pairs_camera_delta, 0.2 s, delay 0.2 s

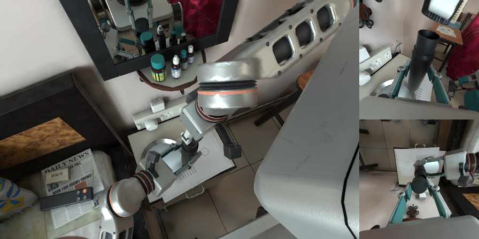R 42 34 543, -10 32 94, -80 54 -27, 45. L 32 98 672, 67 -37 65, 68 66 -32, 50. Camera 816, 0 -43 -90

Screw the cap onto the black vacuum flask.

R: position x=-3 y=+12 z=+5 rotation rx=+0.1 ry=-1.2 rz=-2.9 grip=-10 | L: position x=+0 y=+0 z=-1 rotation rx=+0.1 ry=+0.0 rz=+0.0 grip=-10
